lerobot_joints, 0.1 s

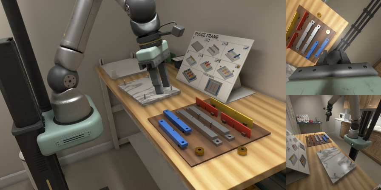R joints -21 33 -97 117 43 63 137, 293 -344 257, 11 -14 -98, -77 -64 1, 42. Torso joints 545. Camera 32 -884 513, 31 85 -42, 91 -39 -12
{"j1.pos": -21.0, "j2.pos": 33.5, "j3.pos": -96.7, "j4.pos": 117.2, "j5.pos": 42.7, "j6.pos": 62.9, "j7.pos": 137.1, "grip.pos": 38, "t1.pos": 544.6}

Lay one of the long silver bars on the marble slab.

{"j1.pos": -29.1, "j2.pos": 34.5, "j3.pos": -100.0, "j4.pos": 124.2, "j5.pos": 50.5, "j6.pos": 52.9, "j7.pos": 138.1, "grip.pos": 38, "t1.pos": 544.6}
